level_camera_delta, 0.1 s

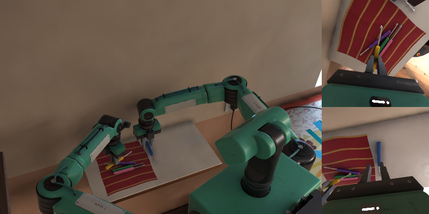R -54 1129 1051, 0 100 1, 91 0 41, 26. L -187 1120 950, 1 100 1, 68 0 -74, 11. Camera 1184, 0 65 76, 100 -1 0

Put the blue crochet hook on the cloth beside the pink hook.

R510512511500515500500 L526512508500537500497
